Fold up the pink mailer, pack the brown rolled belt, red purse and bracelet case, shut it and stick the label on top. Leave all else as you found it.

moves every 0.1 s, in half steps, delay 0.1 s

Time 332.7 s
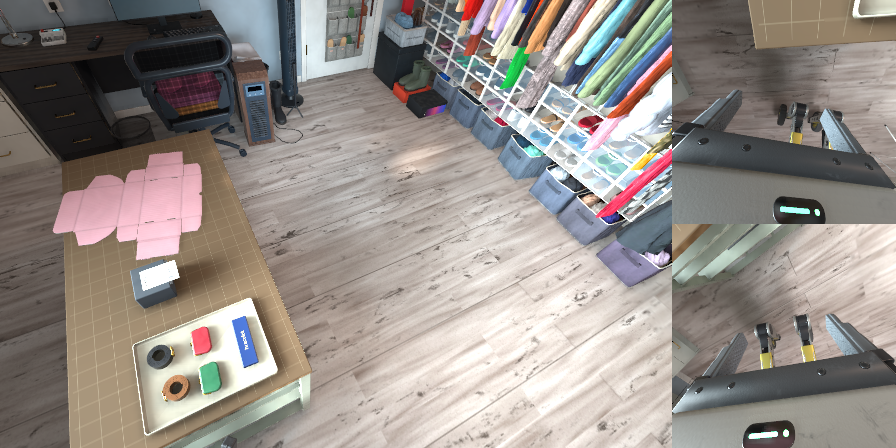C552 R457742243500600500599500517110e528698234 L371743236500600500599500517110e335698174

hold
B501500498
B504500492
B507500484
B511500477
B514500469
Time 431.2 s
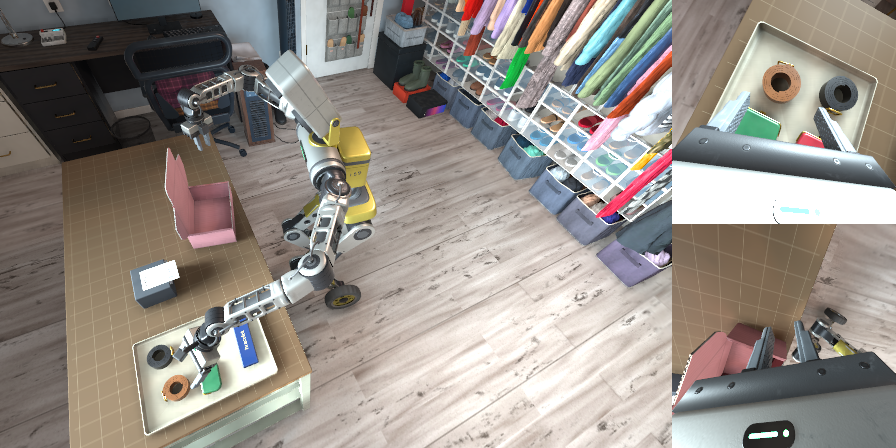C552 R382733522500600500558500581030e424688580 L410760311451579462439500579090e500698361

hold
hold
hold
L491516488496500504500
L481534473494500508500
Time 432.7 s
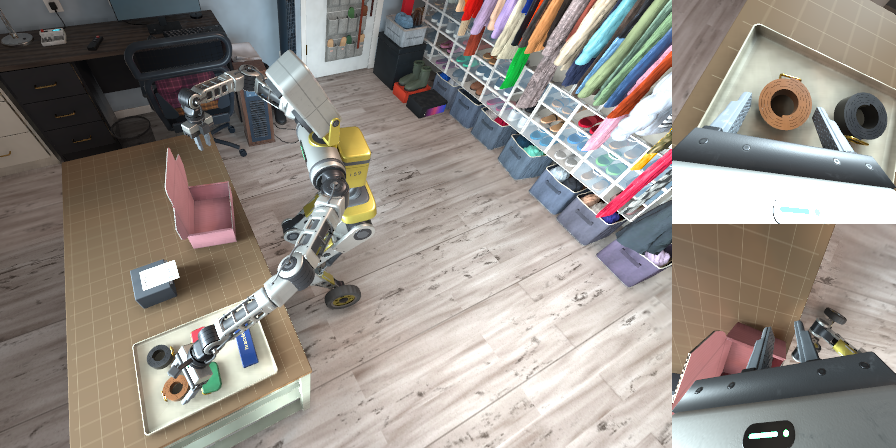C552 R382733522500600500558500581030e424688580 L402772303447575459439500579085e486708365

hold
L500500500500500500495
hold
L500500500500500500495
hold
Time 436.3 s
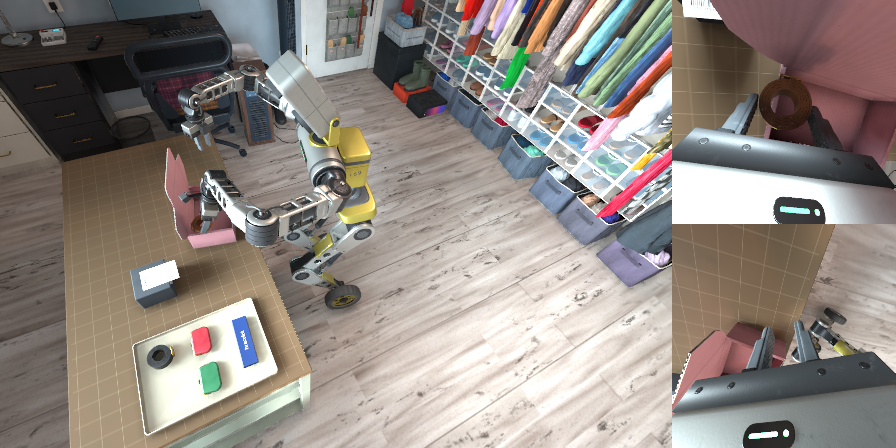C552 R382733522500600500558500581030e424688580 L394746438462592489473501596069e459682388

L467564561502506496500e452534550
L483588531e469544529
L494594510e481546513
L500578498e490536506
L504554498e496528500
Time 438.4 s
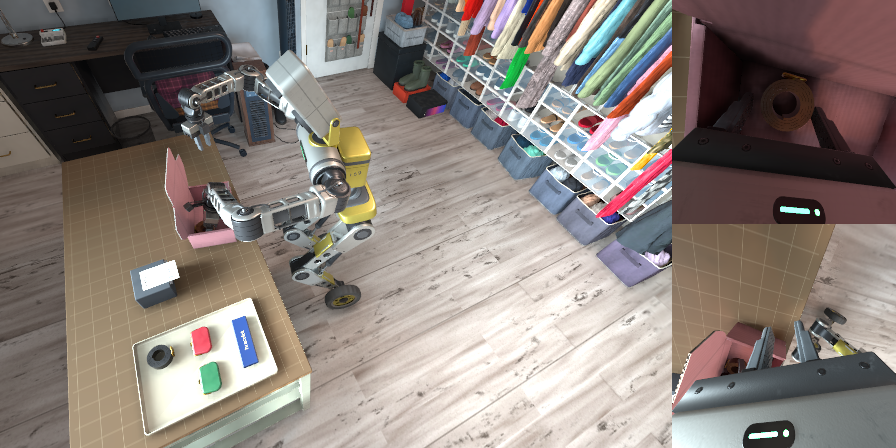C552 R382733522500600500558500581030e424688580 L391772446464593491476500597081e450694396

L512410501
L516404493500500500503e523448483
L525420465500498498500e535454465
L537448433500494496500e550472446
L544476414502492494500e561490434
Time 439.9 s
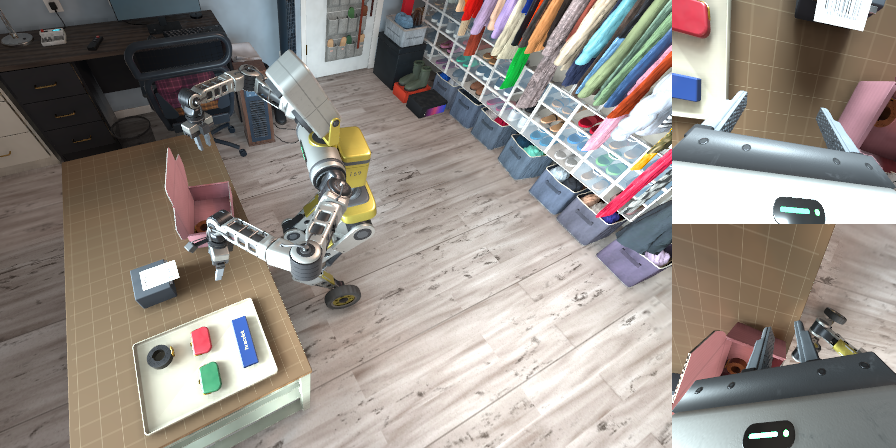C552 R382733522500600500558500581030e424688580 L416750386475596489460500592100e496691363

L496516394502492496500e516510495
L496518394500492496500
L496516394500492496505
L496516394502492496500
L496516396500492496500
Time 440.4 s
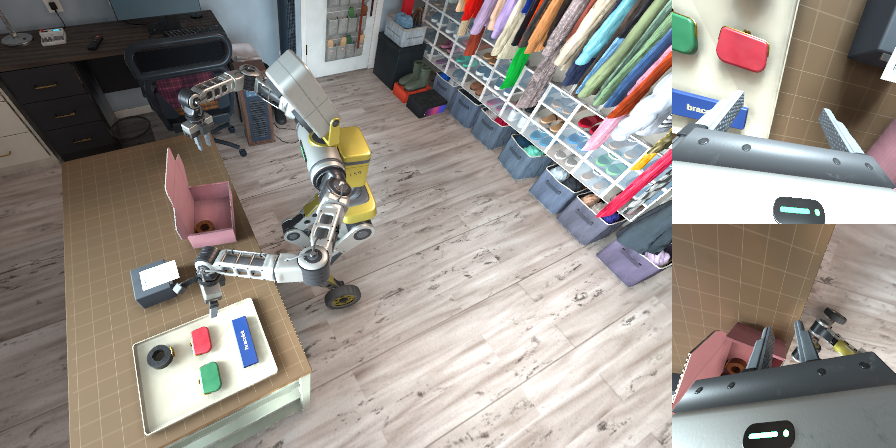C552 R382733522500600500558500581030e424688580 L415755357479597490454499589105e498694362

L498514408500492496500
L497512428500494498500
L498506460
L499502486
hold
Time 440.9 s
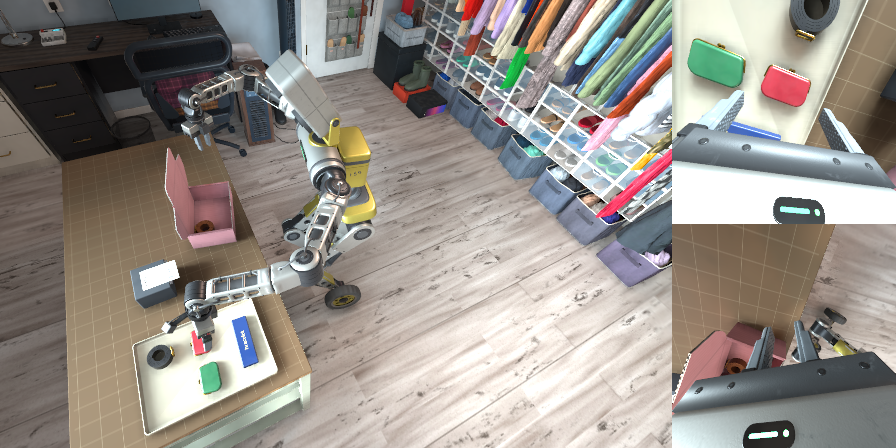C552 R382733522500600500558500581030e424688580 L414758338482598490449500586105e493696363

hold
hold
hold
L496514500500508500500e492498502
L492532500500516500497
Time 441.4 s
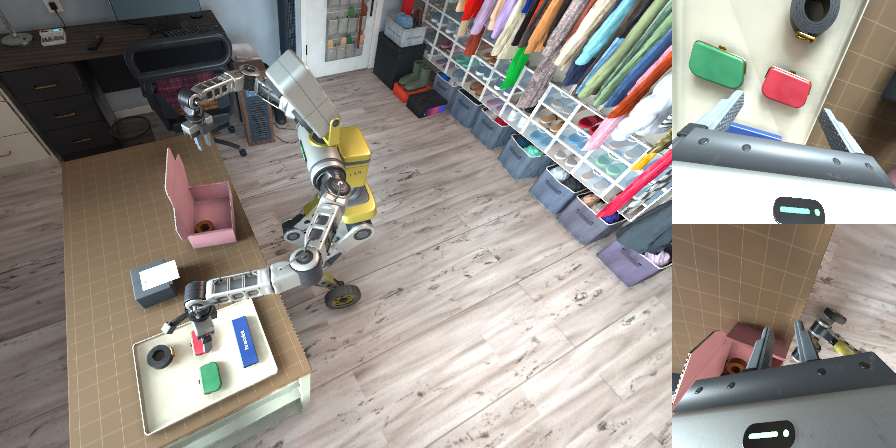C552 R382733522500600500558500581030e424688580 L414759338482598490451500587105e493696363

L488552497500516500500
L486564495500512500500
L488556495
L492540498500502500500
L496520500
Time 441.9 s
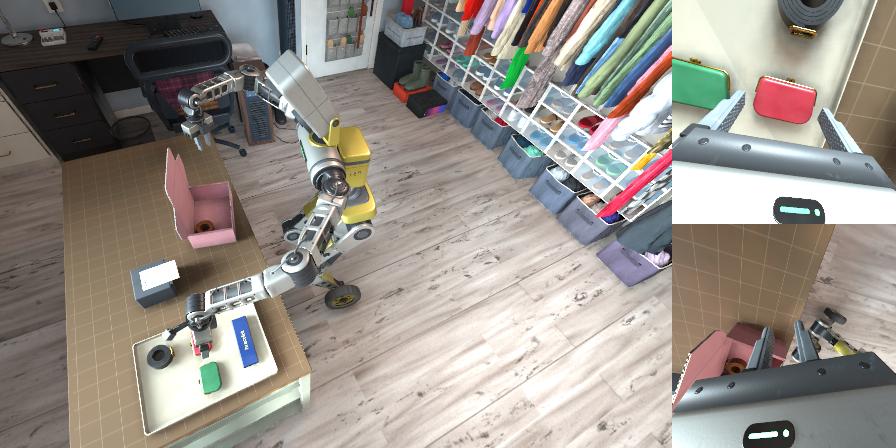C552 R382733522500600500558500581030e424688580 L411773337481598492460500592102e487701364

hold
hold
L500500500500500500495
hold
L500500500500500500495
L500500500500500500495
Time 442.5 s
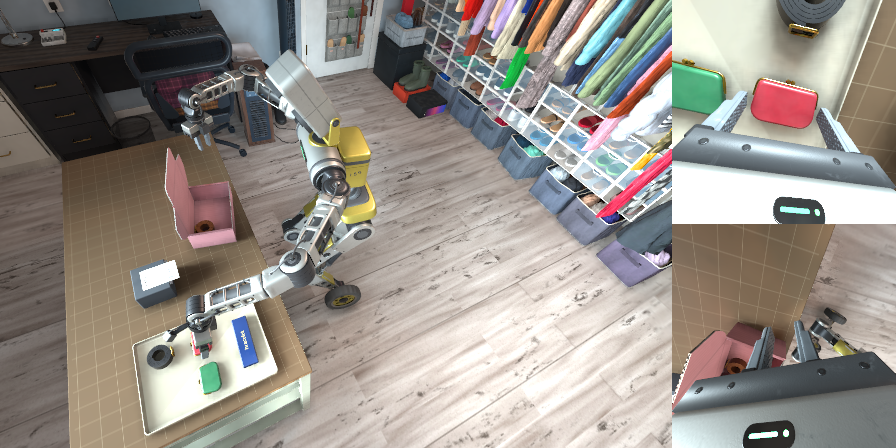C552 R382733522500600500558500581030e424688580 L411773337481598492460500592095e487701365

L500500500500500500495
L500500500500500500495
L500500500500500500495
L500500500500500500495
hold
hold
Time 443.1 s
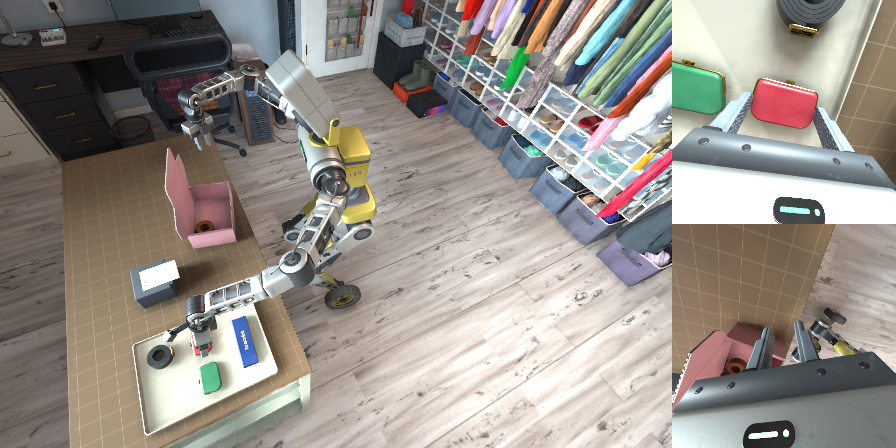C552 R382733522500600500558500581030e424688580 L411773337481598492460500592086e487701365

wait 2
L500472500
L500442504
L503428528e522466495
L506432558500502500500e530466493
L508448584500504500500e530474493
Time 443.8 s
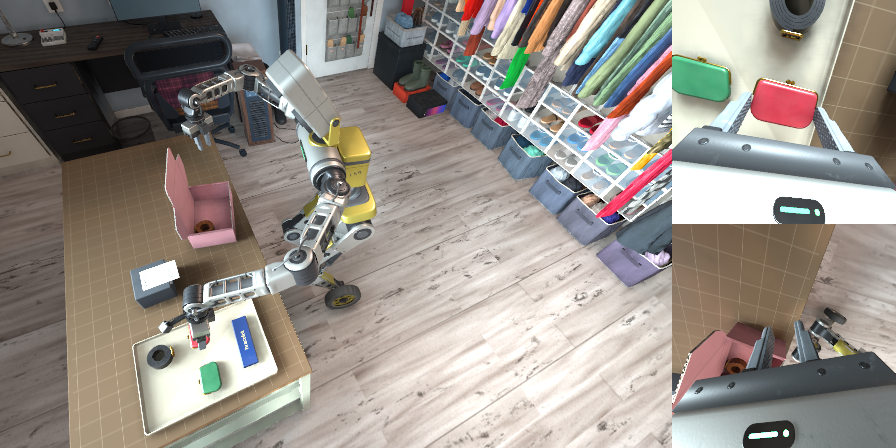C552 R382733522500600500558500581030e424688580 L411760344481598492460500592086e492695363

L510468599e524484495
L512476605500504498500e518488497
L511478609e506486500
L509478608502504500500e500488502
L510478606502504500500e490484506
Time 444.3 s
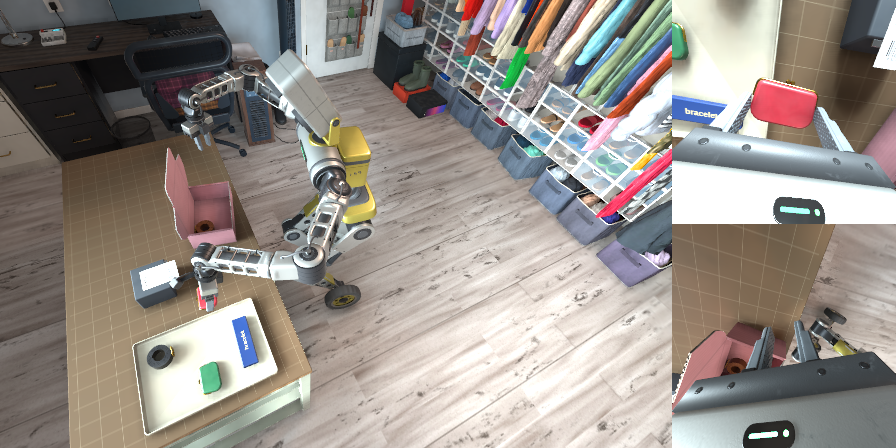C552 R382733522500600500558500581030e424688580 L415752375480598492464500593086e495691363

L508478606502504500500
L501482608
L491486608500504500500
L481488607500506498500e437478529
L470494605e426476539
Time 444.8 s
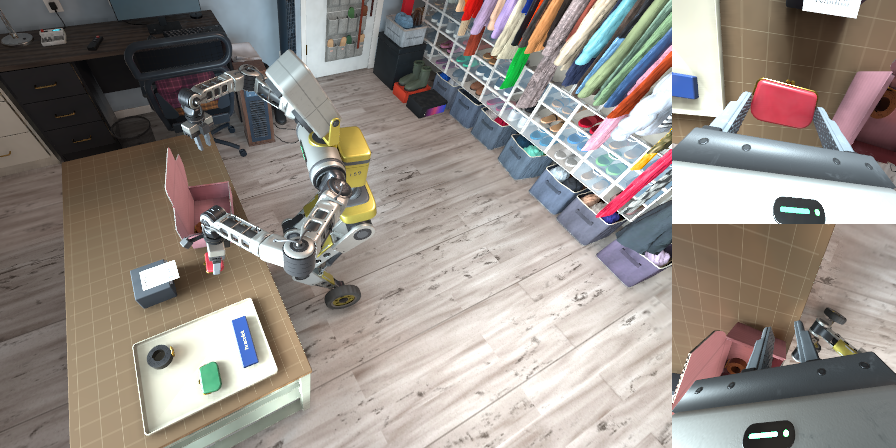C552 R382733522500600500558500581030e424688580 L413747402481598492467501594086e485686367

L460498602502504500500e422480547
L456500600502504500500e422482555
L454498600502504502500
L452498600500504502500
L454500598500504500500
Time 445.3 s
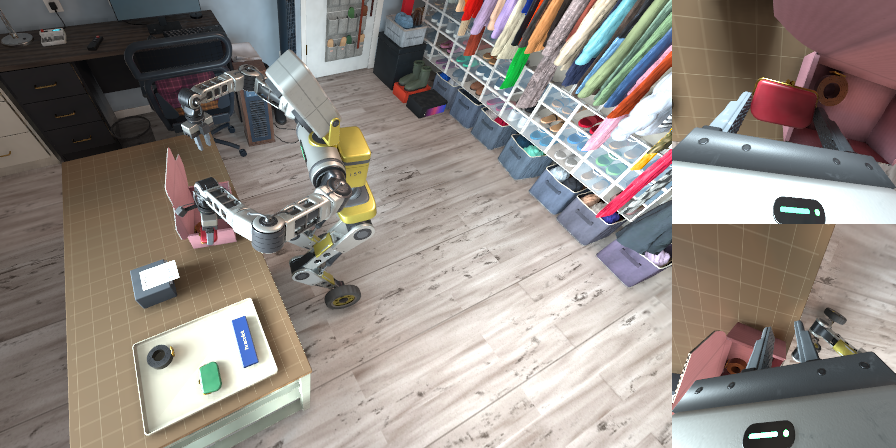C552 R382733522500600500558500581030e424688580 L400747432481598493471501596086e463682383

L454500598500506500500
L454500598e443498582
L454500598502504502500e448500586
L454500598502504502500e454508586
L456512594500504502500e456518592
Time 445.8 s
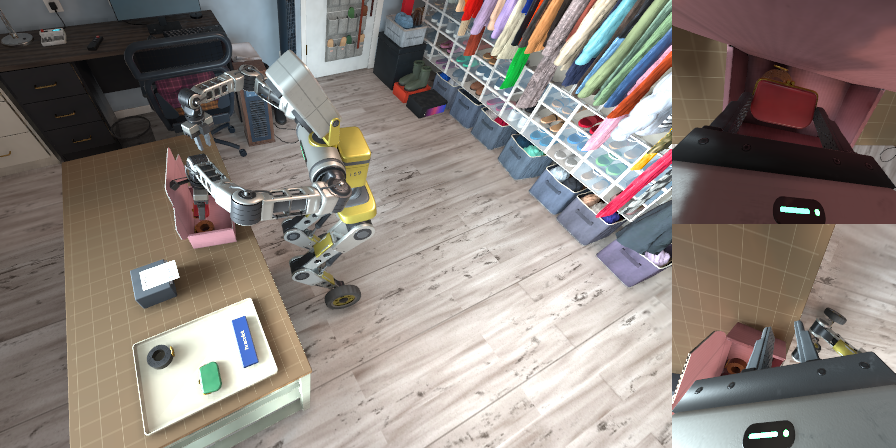C552 R382733522500600500558500581030e424688580 L387748459480598495474500597086e447683407

L458530586500504500500e464528589
L472562557e475540561
L487590525500502502500e485550529
L496594506e492550510
L498580502e496540506
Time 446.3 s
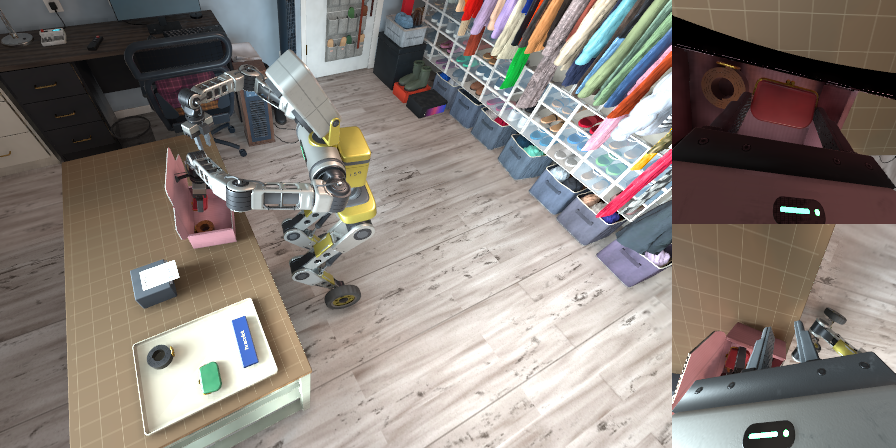C552 R382733522500600500558500581030e424688580 L382765470480598495476500597086e441694421

L500556500
L500534498500500500512
L500516498
hold
hold
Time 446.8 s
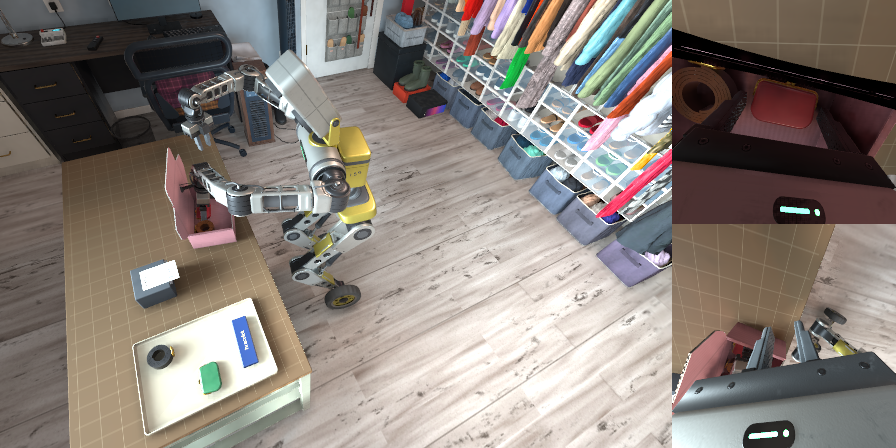C552 R382733522500600500558500581030e424688580 L382774470480598495476500597098e440699422

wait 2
L504468500
L508434502
L510410502
L514406497500502500500e513442483
L523418471500510498500
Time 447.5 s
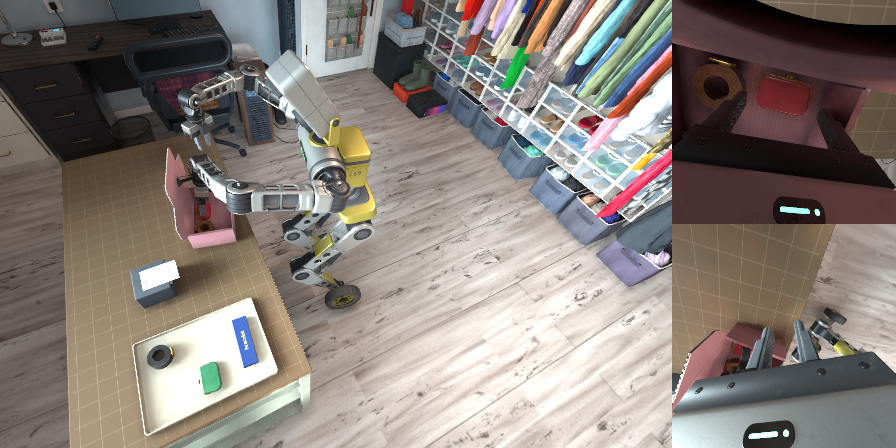C552 R382733522500600500558500581030e424688580 L384759470480598495476500597098e442689419

L532440441500518496497
L539468418500524496500
L542490408498528496500
L544500404498530494500e550496410
L544502402500530494496
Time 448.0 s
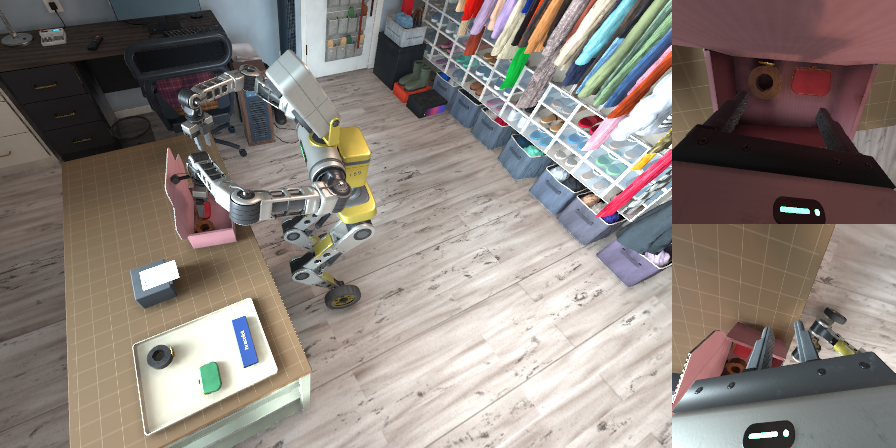C552 R382733522500600500558500581030e424688580 L394748451481598499497501600095e453684396

L544502402500528494500
L544502402498528494500
L542502404498530494500e565508435
L544502404498530494496e569508441
L544500404498528494500e570514445
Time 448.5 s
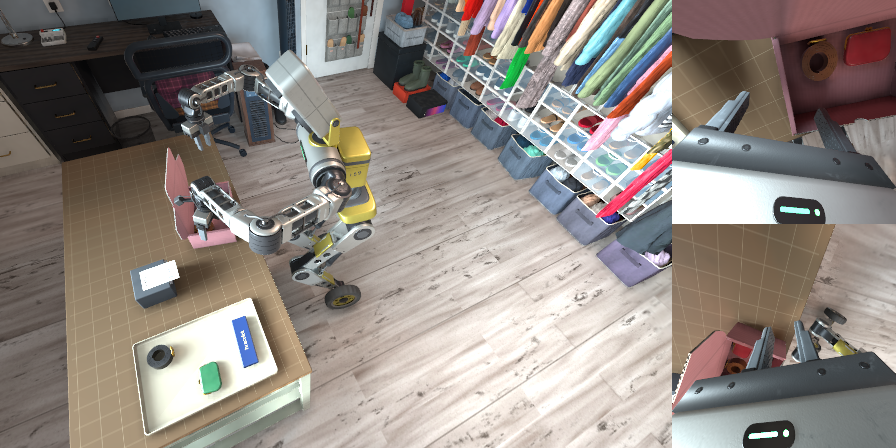C552 R382733522500600500558500581030e424688580 L407748422487599503528500596087e471686375

L542502402498528496500e570512453
L542506402498530496500
L544508402498530496496
L544510404496530496500
L542512404496530496500
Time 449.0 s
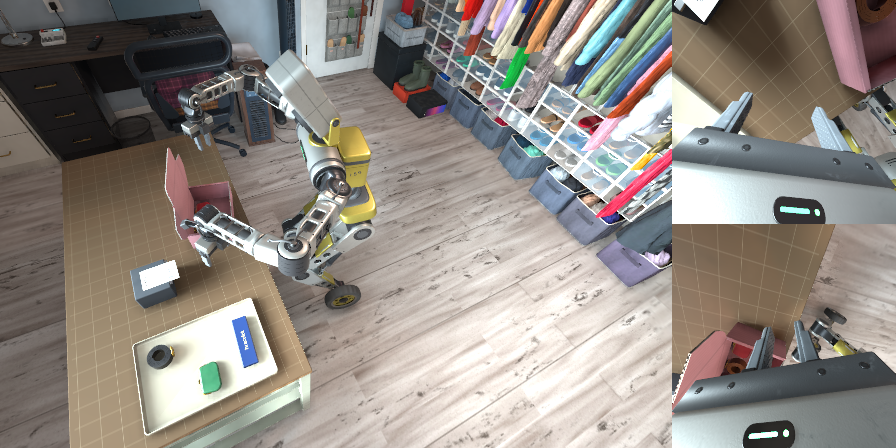C552 R382733522500600500558500581030e424688580 L418749397491599505551500586083e490691364

L540512402496528496500
L542514402496528496496
L542514402496530496500e548508490
L542514402496530496500
L542514404496530498500
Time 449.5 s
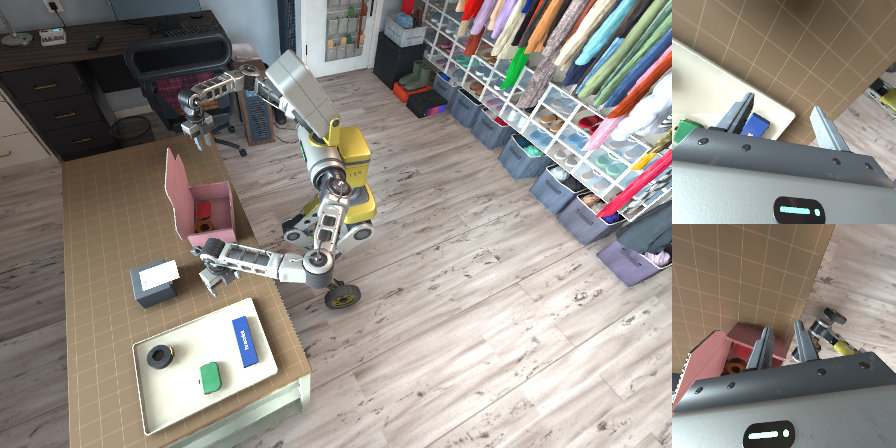C552 R382733522500600500558500581030e424688580 L431753368496600504574500567079e505695360

L542516404494530498496
L542514402494530498500
L542512404496530496500
L538512416496526496500
L529510433496520498500
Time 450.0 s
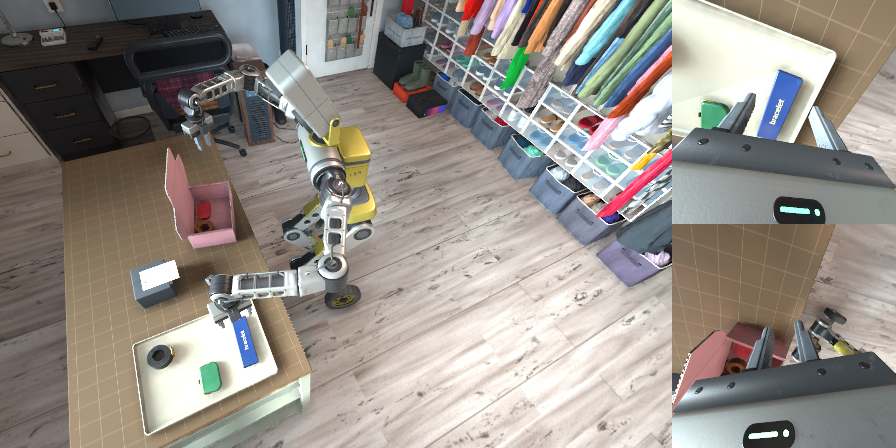C552 R382733522500600500558500581030e424688580 L441757344499600501589500546075e512699360

L516506461498512500500
hold
hold
hold
hold
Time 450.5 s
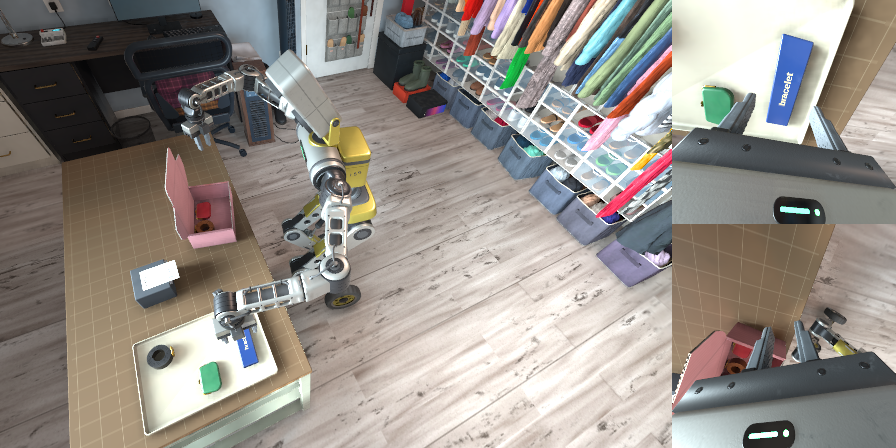C552 R382733522500600500558500581030e424688580 L444758337500600500592500539075e513699360

hold
L504520500
L506544498
L506560498
L502562498
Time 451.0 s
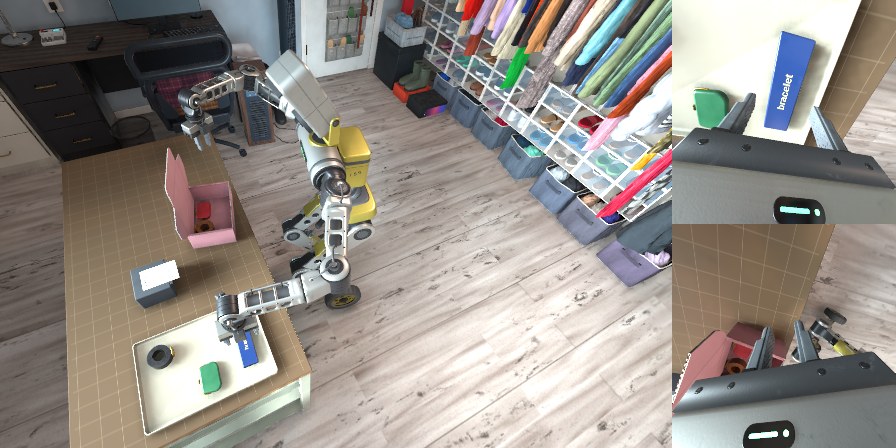C552 R382733522500600500558500581030e424688580 L445766337500600500592500540075e513701360

L502550500e490502502
L500534500
L500516500
hold
L500500500
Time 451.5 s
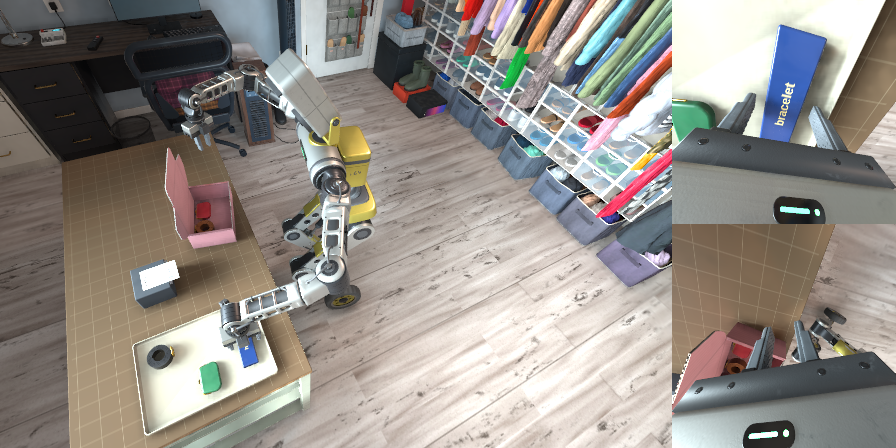C552 R382733522500600500558500581030e424688580 L445774337500600500592500540075e512701360

L500500500500500500495
hold
L500500500500500500495
hold
L500500500500500500495
hold
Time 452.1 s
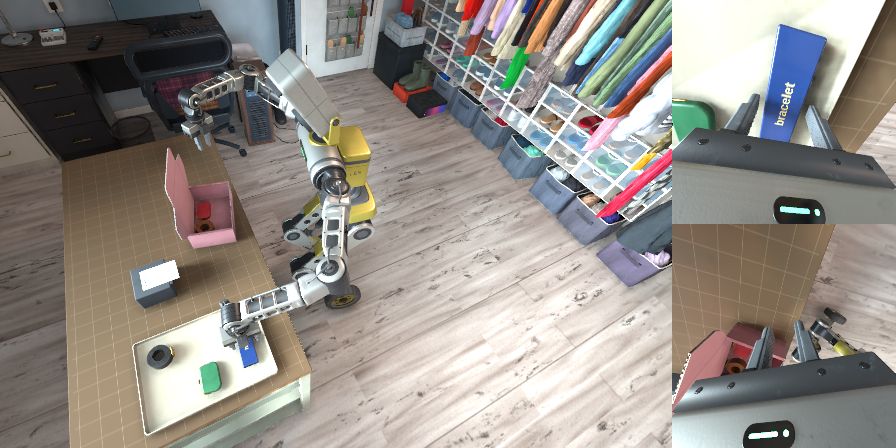C552 R382733522500600500558500581030e424688580 L445774337500600500592500540061e512701360

L500500500500500500495
hold
L500500500500500500495
hold
L500500500500500500495
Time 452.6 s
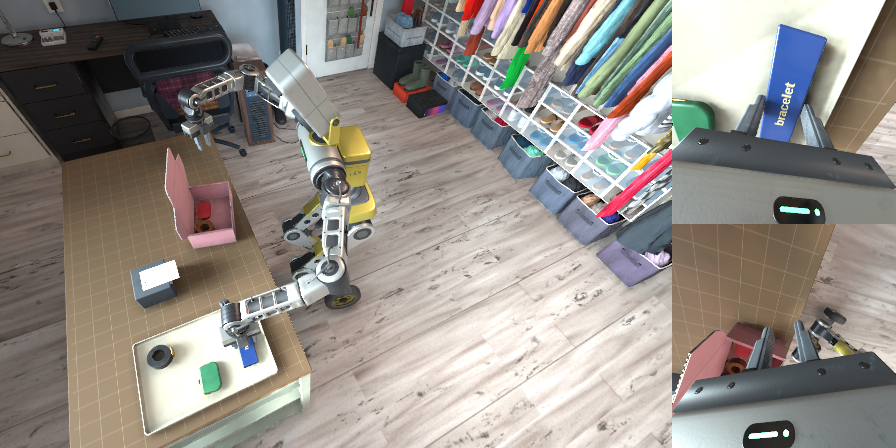C552 R382733522500600500558500581030e424688580 L445774337500600500592500540051e512701360

hold
L500500500500500500495
hold
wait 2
L500474500
L498446504
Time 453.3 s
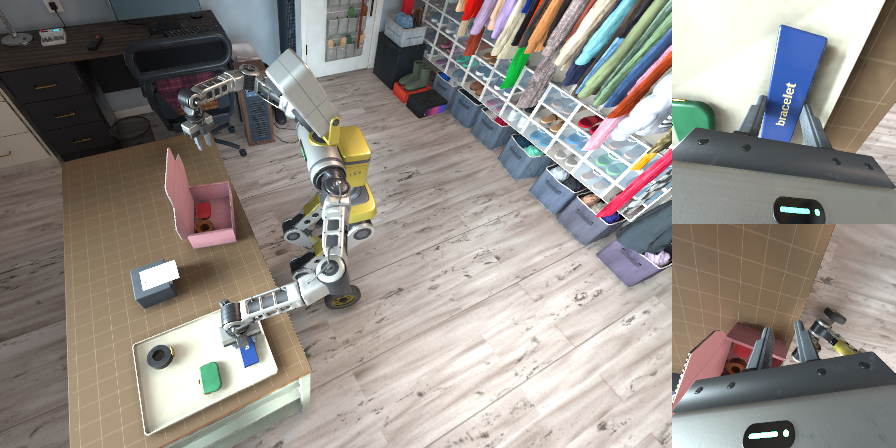C552 R382733522500600500558500581030e424688580 L445772337500600500592500540047e512701360

L491430526
L484432549500502498500
L475450573
L468472591500504500500
L466482597500504500500e476486503
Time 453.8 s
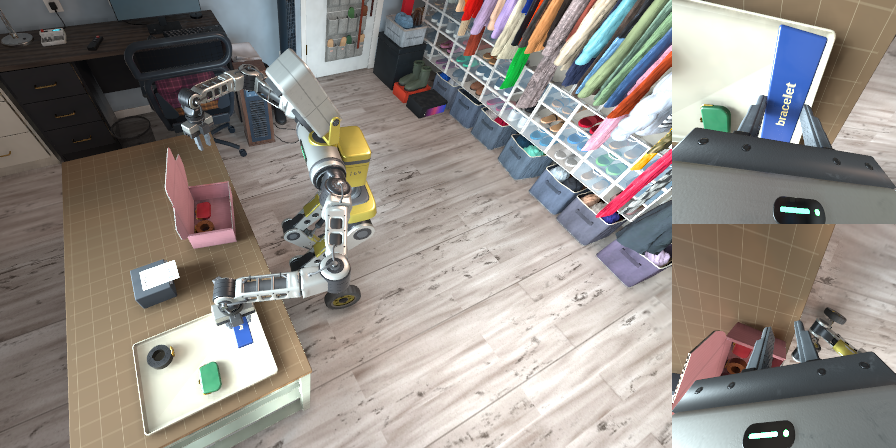C552 R382733522500600500558500581030e424688580 L439757355500600499593500537047e512699360

L466482597502504500500
L466482597502504500500
L468484599
L466482597500504500500
L466482597e443476514
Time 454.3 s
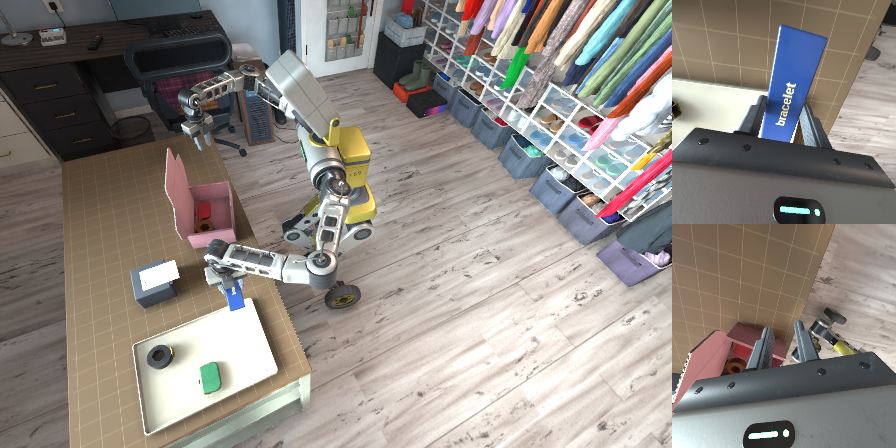C552 R382733522500600500558500581030e424688580 L431752379500600499594500535047e501695361

L466484597502504500500
L466484597502504500500
L466486599500504500500
L466486599500504500500
L466490599502504500500e430480537
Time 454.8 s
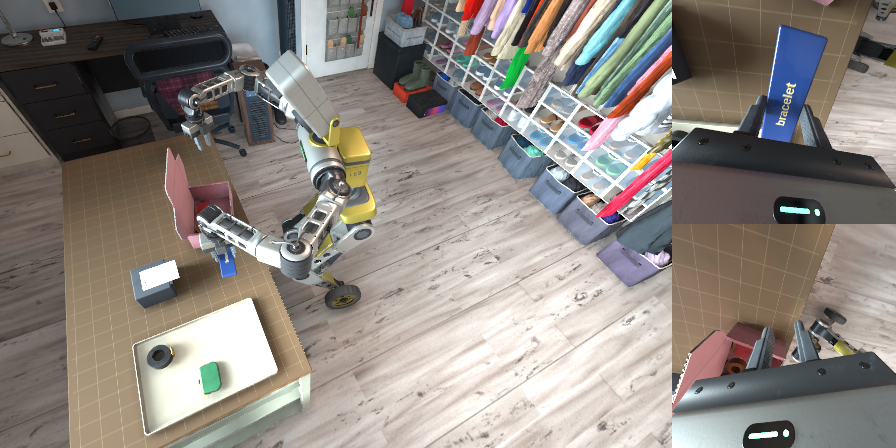C552 R382733522500600500558500581030e424688580 L421748406501600499595500531047e482689368

L466494597502504500500e430480543
L466496597500504502500e430486549
L466498599500504502500e432490555
L466500599500504500500e433490561
L466500599502504500500
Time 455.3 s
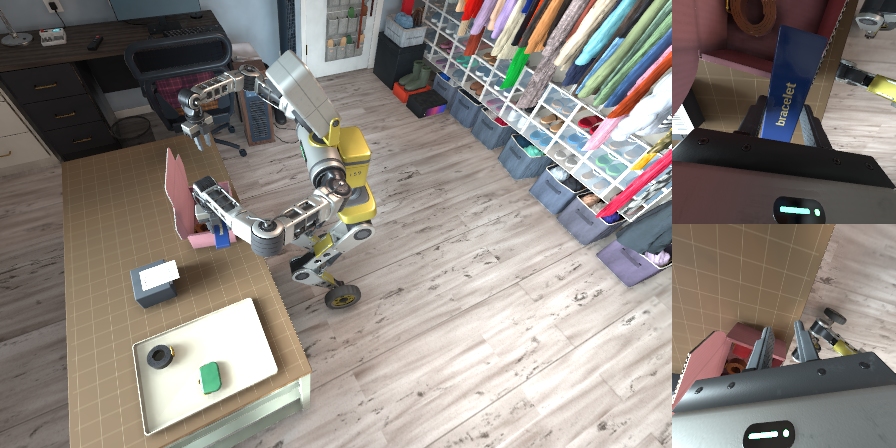C552 R382733522500600500558500581030e424688580 L412747433500600499596500528047e463685383

L466500599502504500500
L466502597500504500500
L468518591500504502500
L473540579e459516566
L482568549e472530543
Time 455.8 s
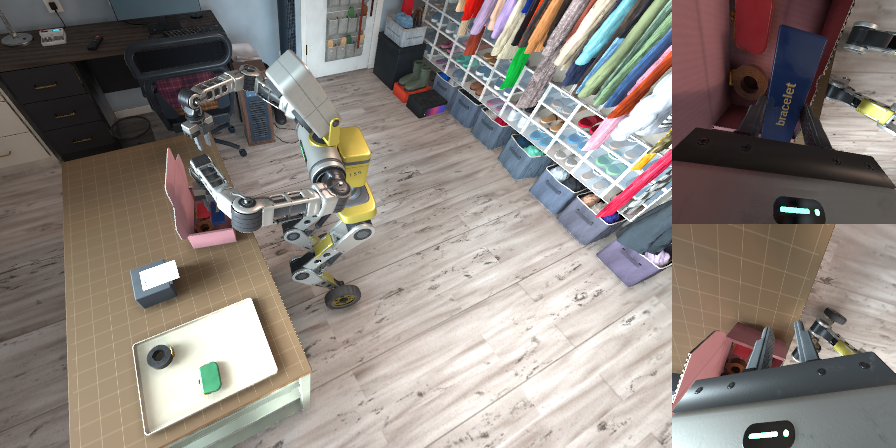C552 R382733522500600500558500581030e424688580 L403752458500600500597500525047e448688403

L493590522500502500500e483542521
L498588504
L500572500
L500550498
L500532498502500500512
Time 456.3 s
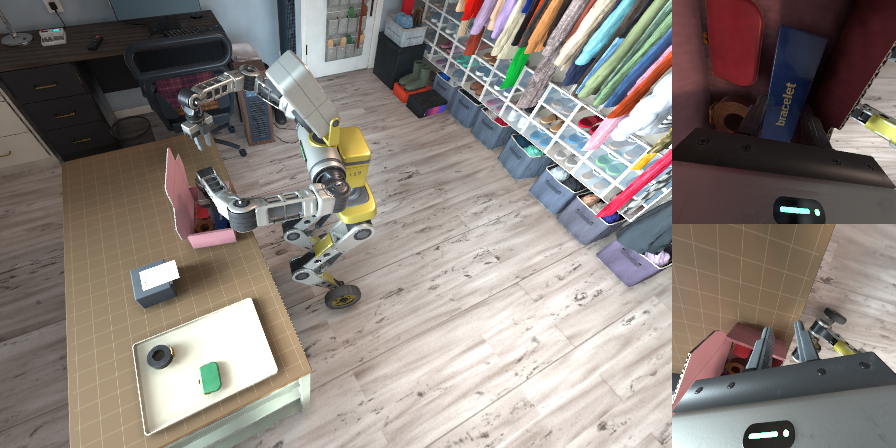C552 R382733522500600500558500581030e424688580 L402773461500600500597500524047e445698406

hold
L500504500
L500500500
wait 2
R498494494500508500500 L500468500
R495486486500516500500 L500432500
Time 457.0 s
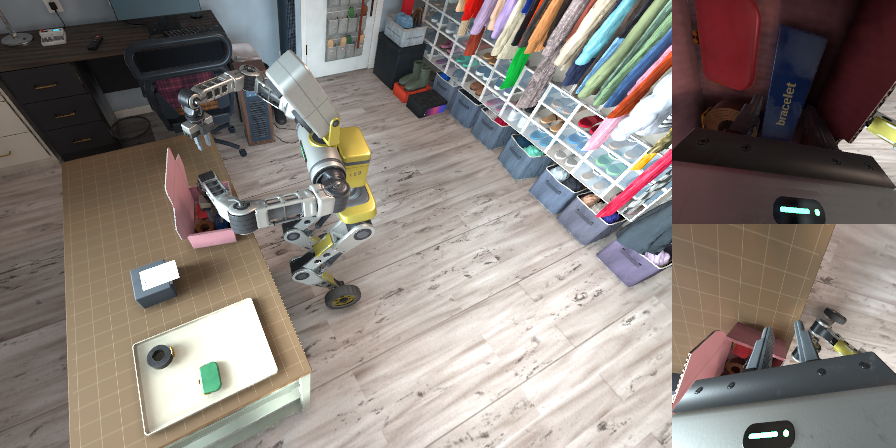C552 R382733522500600500559500581030e424688579 L402773461501600500597499524059e445698406

R491476480500524500500 L500408496e508446494
R489474476500528500500 L500400490498500500495
R489472476500530500500 L499398474
R489472476500530500500 L498404456500500500493
R489472474500530500500 L499416436
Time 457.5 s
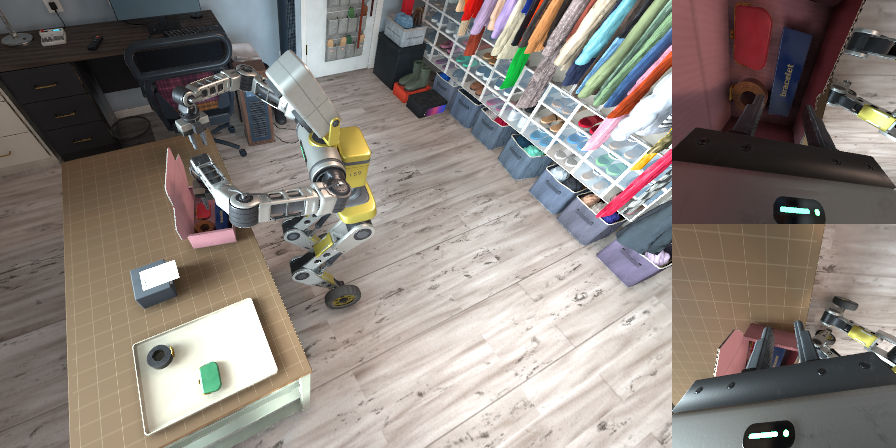C552 R379726516500600500577500564030e421684572 L402747457500600500597500524047e449685401

R489474474500530500500 L497426424500500500493e534466459
R489472474502530500500 L497428420e536468461
R489472476500530500500 L497430418500500498493e533474465
R489474474500530500500 L492432416
R485474471500528500500 L483434417500500500497
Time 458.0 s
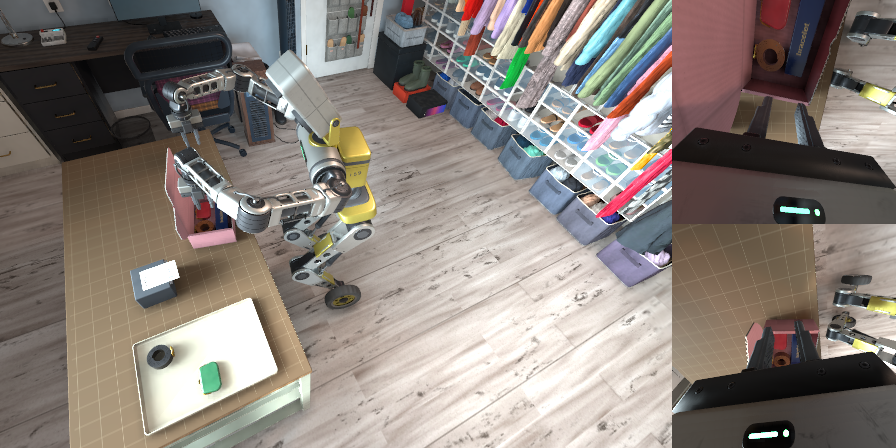C552 R376719509500600500592500539030e419680563 L401727435500600500597500524033e459677391

R472476459500522502500 L463444422
R458480446500516502500 L441456431
R454488448500510500500 L430474447
R462494458 L435486463
R479498477 L461494480
